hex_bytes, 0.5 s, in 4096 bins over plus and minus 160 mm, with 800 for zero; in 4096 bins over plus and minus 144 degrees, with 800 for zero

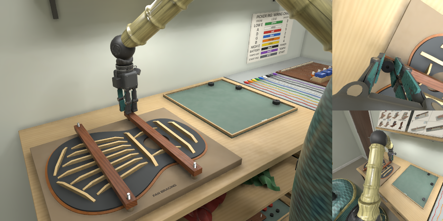R -157 421 882, -1 100 0, 68 0 -73, 27. Base. Camera 501, -1 45 90, 100 2 0

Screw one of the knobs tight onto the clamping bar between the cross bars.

800804805800803736A93800800800
